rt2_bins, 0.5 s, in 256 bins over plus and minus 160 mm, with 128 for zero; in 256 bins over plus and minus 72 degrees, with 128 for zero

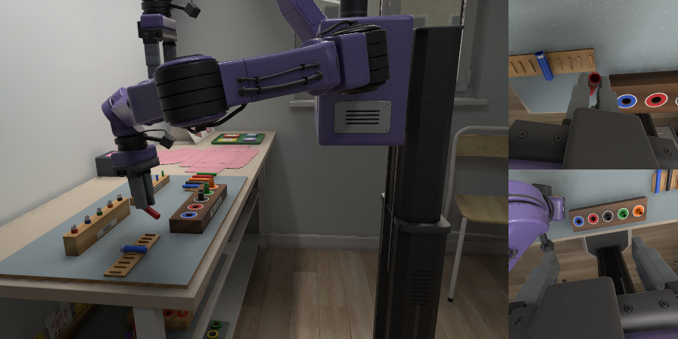R 487 51 1177, 0 0 -100, 0 -100 0, 94. L 514 165 897, -12 4 -99, -30 -95 0, 14. Base. Camera 158 915 1183, 13 -96 -26, -99 -13 -3

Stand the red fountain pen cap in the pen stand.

0 128 128 128 128 128 128 0 108 106 136 118 100 112 255 128 128 128
